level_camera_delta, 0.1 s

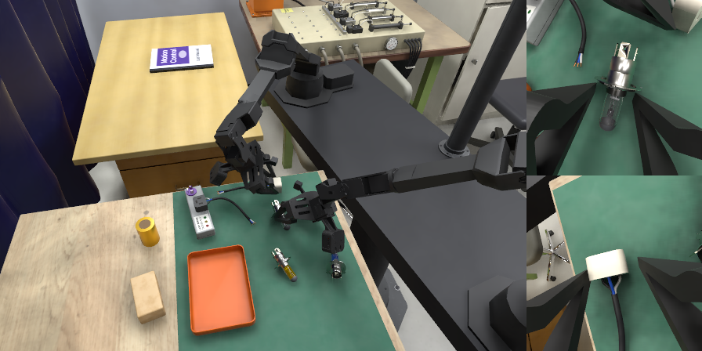R 24 694 653, 52 85 8, 9 3 -100, 48. L 49 696 545, -61 76 23, 74 45 51, 38. Camera 716, 0 71 70, 100 0 0

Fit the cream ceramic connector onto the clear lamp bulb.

R500500500500500500500 L500500500500500500491
